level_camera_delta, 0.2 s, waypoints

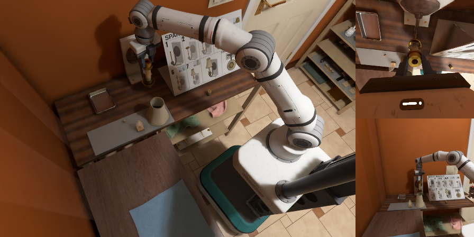R -72 733 627, 1 100 -1, 77 0 64, 32. Base. Camera 962, 7 89 45, 100 -7 0

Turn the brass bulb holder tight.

R500500500501563499495 B499500500
